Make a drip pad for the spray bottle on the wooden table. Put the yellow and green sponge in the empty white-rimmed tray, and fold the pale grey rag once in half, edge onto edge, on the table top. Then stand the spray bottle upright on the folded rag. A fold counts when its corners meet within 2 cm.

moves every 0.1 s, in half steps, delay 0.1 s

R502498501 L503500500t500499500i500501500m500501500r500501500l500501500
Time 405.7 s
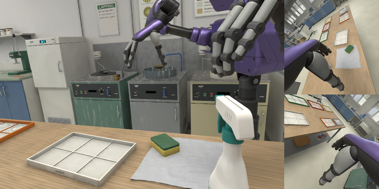C515 R507535541500600500401500488168t526482716i537682718m507683719r478684713l451681680e532474666 L573521381500600500599500512168t526519716i537318718m507317719r478316713l451319680e694528357

R503498500 L491506508500498500500t500491501i500509501m500509500r500509500l500506504
L472516518500496500500t500488501i500514501m500512500r500512500l500508504
L450530529500492500500t500484501i500514500m500512500r500512500
L431540536499490502500t500487500i500511500m500512500r500512500
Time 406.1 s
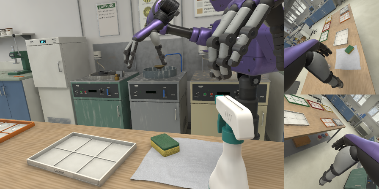C515 R507535541500600500401500488168t526482716i537682718m507683719r478684713l451681680e532475666 L569524384501600500599499514153t527508717i537330720m507327719r478326713l451326683e693527357

L424546541499488502500t500487500i500512500m500512500r500512500l500501501
L423548543500488503500t500487500i500513500m500512500r500512500l500502501
L423548543501488506500t500486500i500512500m500512500r500512500l500504502
L423548543499488507500t500488500i500512500m500512500r500512500l501507503
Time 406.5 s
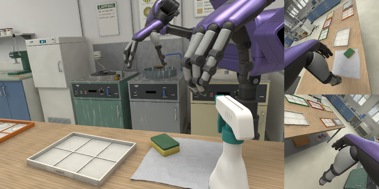C515 R507535541500600500401500488168t526482716i537682718m507683719r478684713l451681680e532474666 L550536393504600500597497525116t527489718i537348719m507344719r478343713l451330685e683513354

L423546543501490508500t500490500i500512500m500512500r500512500l500504502
L423546543501490508500t500491500i500511500m500512500r500512500l500505502
L424548541501488508500t500498500i500505500m500505500r500505500l500507503
L424550541501488508500t500498500i500503500m500505500r500505500l501508503e414438510
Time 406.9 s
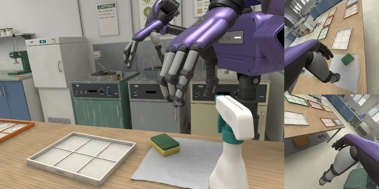C515 R507535541500600500401500488168t526482716i537682718m507683719r478684713l451681680e532474666 L532547402503600500594497533092t527477718i537361719m507358719r478357713l451337688e670499354

L428556539499490507500t500498500m500504500r500503500l501510503e410452511
L437566536499490507500l500515501
L450578529501492508500t500501500m499500500r500502500l500514500
L465586520501494508500t500495500i500504500m500501500
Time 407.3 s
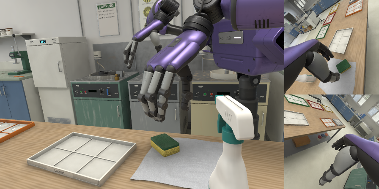C515 R507535541500600500401500488168t526482716i537682718m507683719r478684713l451681680e532474666 L519559409504600499592497540088t527476718i537362719m507361719r478360713l452352692e657492356

L483580512t500498500i501500500l500501500e460492508
L495564506t500495500i500502500m500502500l500501500e475492505
R504498501 L502538501t499501500i500498500m500500499e482498503
Lm500499500l500501500
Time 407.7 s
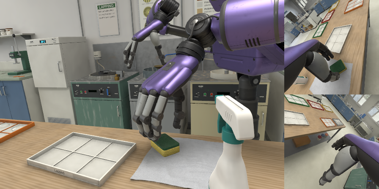C515 R507535541500600500401500488168t526482716i537682718m507683719r478684713l451681680e532475666 L515576411502600500591498542084t527473718i537363719m507362719r478361713l452357691e651490357

Lm500499500
Lt500501500
hold
hold
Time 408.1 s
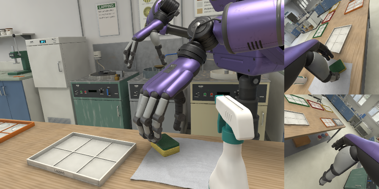C515 R507535541500600500401500488168t526482716i537682718m507683719r478684713l451681680e532475666 L515576411500600500591500542086t526474718i537362719m507361719r478361713l452357691e652491357

hold
L506498499
hold
hold
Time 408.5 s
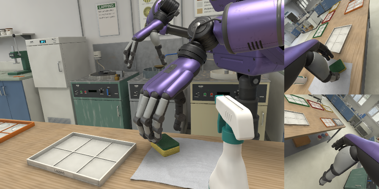C515 R507535541500600500401500488168t526482716i537682718m507683719r478684713l451681680e532475666 L515576411500600500591500542086t526474718i537362719m507361719r478361713l452357691e652491357

hold
L503500500t500499500i500501500r500501500l500501500
L503520500r500505500l500505500
L503544500t500495500i500502500m500501500
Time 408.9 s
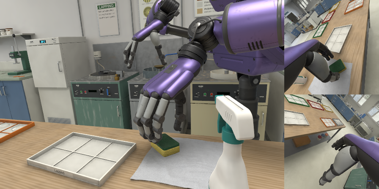C515 R507535541500600500401500488168t526482716i537682718m507683719r478684713l451681680e532475666 L515577411500600500591500542086t526474718i537362719m507361719r478361713l452358691e652491357

L503556500t500499500i500501500m500500501r500503500e464482509
L503548500t500496500i500502500m500501500
L504524501t500499500i500503500m500503500
Lt500498500i500501500m500501500
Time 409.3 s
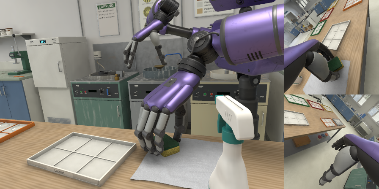C515 R507535541500600500401500488168t526482716i537682718m507683719r478684713l451681680e532475666 L515588411501600500591499542080t526470718i537365719m507363719r478365713l452362691e650491357

Lt500495500i500503500m500502500
Li500505500m500507500r500504500l500504500
L503498500t500489500i500512500m500512500r500512500l500512500
Lt500491500i500511500m500512500r500512500
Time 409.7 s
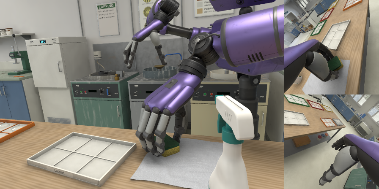C515 R507535541500600500401500488168t526482716i537682718m507683719r478684713l451681680e532474666 L515588411500600500591500542071t526466718i537369719m507368719r478367713l452364691e651491357

Lt500499500i500501500m500500499r500505500l500505500
Lt500495499i500502499m500501499r500504500l500504500
Lt500491498i500505499m500502499
L503496500t501490498
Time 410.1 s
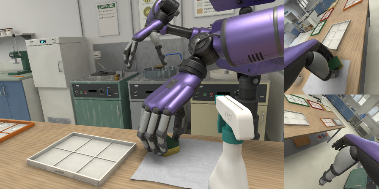C515 R507535541500600500401500488168t526482716i537682718m507683719r478684713l451681680e532475666 L515588411500600500591500542060t526461717i537375719m507373719r478377713l452374691e651491357

L503480500r500502500
L500460500l500501500
L494442501t500495500
L486436499t500495500m500502500
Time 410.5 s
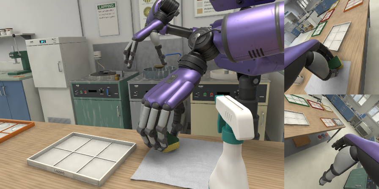C515 R507535541500600500401500488168t526482716i537682718m507683719r478684713l451681680e532475666 L515581411499600500591500542053t527456717i537378719m507376719r478380713l452376691e652490357

L478448498i500504499r500501500l500501500
L478466498t500494499m500503500r500502500l500502500
L490484500t500494499i500505500
Li500504500r500502500
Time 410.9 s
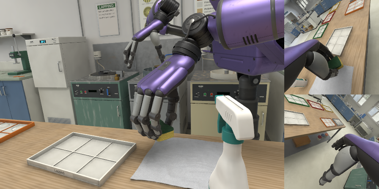C515 R507535541500600500401500488168t526482716i537682718m507683719r478684713l451681680e532474666 L510573411501600500591499542051t527455717i537379719m507377719r478380713l452378691e649485359

Lt500494499m500502500r500502500l500501500
Li500504499m500502500r500502500l500502500
Rt500504501i500496501m500496500r500496500l500497502 L498498499t500497500i500503500
Rt500511501i500488501m500488500r500488500l500491505 L475498495t500498500i500502500r500502500
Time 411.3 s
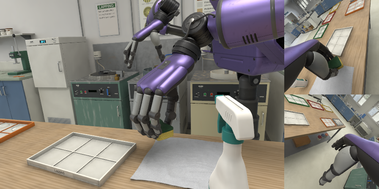C515 R507535541500600500401500488168t526482716i537681719m507682719r478683713l451680680e532474666 L510573410500600500591500542049t527455717i537380719m507378719r478382713l452380691e649485359

Rt500511501i500487501m500488500r500488500 L451496490t500499500e432472522
Rt500513500i500489500m500488500r500488500l501493504 L423496486r500502500l500501500e409470531
Rt500504501i500499500m500499500r500494500l501496502 L406494482
Rt500516502i500493501m500495500r500494500l500495502 L399494481t500498500
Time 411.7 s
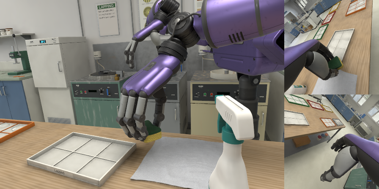C515 R507535541500600500401500488144t526497718i537667720m507668719r478668713l452670686e532474666 L495573408503600501591497541052t527457718i537380720m507378719r478383713l452381691e635479364

Rt500501500i500501500m500499500 L397492480i500501500
Rt500515501i500493501m500495500l500498501 L397492480e400474552
Rt500495499i500501499m500497500 L397492480e399472559
Rt500505500i500498500 L397494480
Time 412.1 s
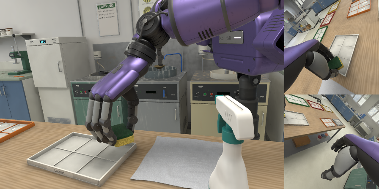C515 R507535541500600500401500488132t526507719i537663720m507666719r478665713l451667687e532474666 L475573404504600502591495541053t527458718i537379720m507378719r478384713l452381691e622473371

Rt500516500i500492500m500494500 L404502481
Rt500499500i500500499m500499500 L433534486
Rt500491499i500502499 L465564489
L489568494
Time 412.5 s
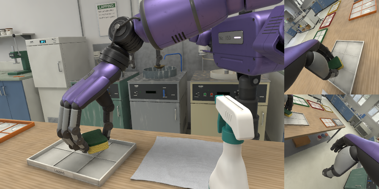C515 R507535541500600500401500488123t526511719i537660720m507662719r478665713l452666687e532474666 L457577401505600502591495541053t527458718i537379720m507378719r478384713l452381691e605471381

Rt500493499 L500544497t500497499
L504518501t500500499i500499499m500498500r500497500l500496500
Lt499506499i500493499m500493500r500489500l500488500
Lt500509500i500490500m500490500r500484499l500484500
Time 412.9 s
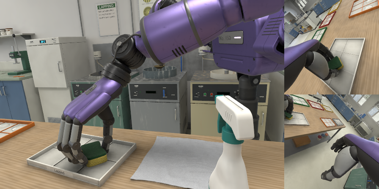C515 R507535541500600500401500488137t526501718i537663719m507663719r478665713l452666687e532475666 L455586401501600500591499542056t527460718i537378720m507377719r478382713l452379691e603475381

Lt500508500i500491500m500492500l500487500
hold
Lt500502500r500498500
L503496500
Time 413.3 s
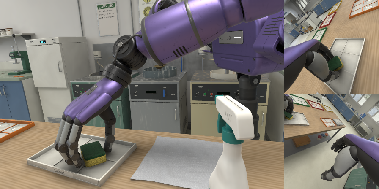C515 R507535541500600500401500488137t526501718i537663719m507663719r478665713l452666687e532475666 L455586400500600500591500542074t526468717i537368719m507368719r478367712l452364691e604475381

hold
Li500501500
hold
hold
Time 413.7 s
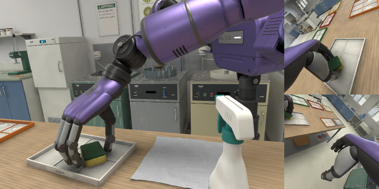C515 R507535541500600500401500488137t526501718i537663719m507663719r478665713l452666687e532475666 L455586400500600500591500542075t526469718i537368719m507368719r478367713l452363691e603475381

hold
hold
R506496499
hold
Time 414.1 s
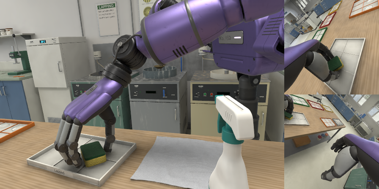C515 R507535541500600500401500488137t526501718i537663719m507663719r478665713l452666687e532475666 L455586400500600500591500542075t526469718i537368719m507368719r478367713l452363691e603475381

hold
hold
hold
R502502491500494500500t500507500i500491500m500492500r500492500l500493503 L504470501t500495500i500505500m500505500r500505500l500505500
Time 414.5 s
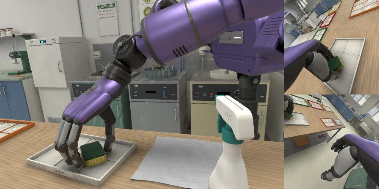C515 R507535541500600500401500488137t526501718i537663719m507663719r478665713l452666687e532474666 L455586400500600500591500542075t526469718i537368719m507368719r478367713l452363691e603475381

R502508481497486500500t500511500i500487500m500488500r500488500l500490504 L508440499500498500500
R502512473497480500500t500511500i500487500m500488500r500488500l500490503 L527414499500494500500e501484506
R500516469496476502500t500510500i500487500m500488500r500488500l500489501 L554416498500488500500t500493499i500503499
R498518462494474501500t500510500i500487500m500488500r500488500l500489500 L582444495500480500500t500499500i499500500
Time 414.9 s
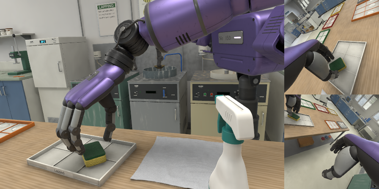C515 R507537537500600500403500476113t526511718i537650719m507651719r478652713l452653692e531477666 L459573400499600500589501545065t526464718i537373719m507372719r478372713l452368691e607471379

R499520460494474501500t500509500i500488500m500488500r500488500 L604480490501474496500t500495500i500503500m500502500
R498518459493474499500t500509500i500488500m500488500r500488500l500491499 L613502492501472493500t500502501i500499501m500501500
R498520459492474501500t500509500i500488500m500488500r500488500l500489500 L614508491502472491500e523502488
R498518462492474501500t500510500i500495500m500490500r500489500l500488500 L615508489502472491500i500498500m500499500e520508488
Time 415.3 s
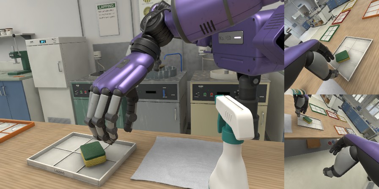C515 R506542526502600498411501454082t526524718i537632719m507633719r478635713l452639691e529485665 L483569399495600500577504564062t526462718i537374720m507374719r478372712l452368691e627469370

R499518463492474501500t500510500i500495500m500495500r500495500l500495500 L615510489502472488500e518504491
R499518460490474502500t500499500i500499500m499500500r500497500l500497500 L615510489502472488500t500501500e511502496
R496520461490474502500t500507499i500493500m500497500 L614510491502472488500e511502496
R498520462492474501500t500503500i500499500m500499500 L614508491500472487500e509506495
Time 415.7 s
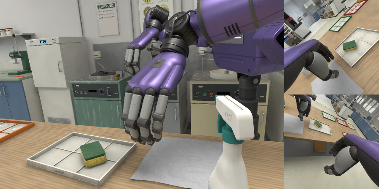C515 R505546519503600496421500438072t526530718i537628719m507629719r478629713l452633691e528490664 L504570397494600500563504578063t526463718i537373719m507373719r478372712l452368691e638472365

R498518462492474501500t500506500l500499500 L613512489501472486500e508502496
R496518461492474501500t500507499i500498499m500498499 L601528490503474487500e501502498
R496518461492474501500t500502500i500501500m500501500 L586548490502480488500e489508501
R498520462492476501500 L552568494499488489500e464502506
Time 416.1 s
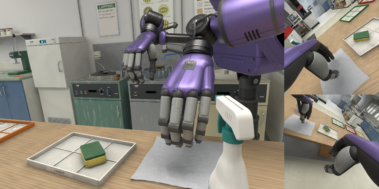C515 R505551510505600494436499423061t526538717i537625719m507626719r478628713l452632691e526497662 L527574395495600500545502589064t526463718i537373719m507373719r478372712l452368691e650478360

R498518465492478501500m500501501 L519578495
R496514473492482501500 L504566498
R497508482493488502500 L503544500
R503502490 L506518499
